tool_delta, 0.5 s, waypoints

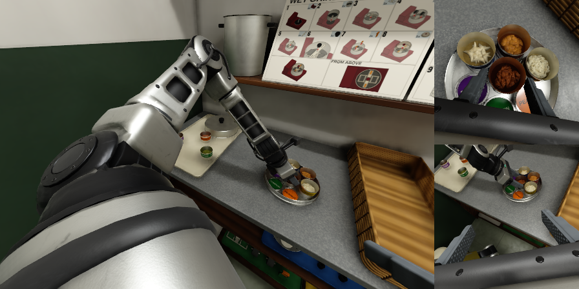R 251 209 61, -9 65 76, 99 1 11, 110. L 280 434 365, 62 78 10, 16 0 -99, 61. Base. Camera 481, 0 62 79, 100 0 0

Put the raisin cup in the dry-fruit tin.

R500500500 L512488463504500496500 B500500500
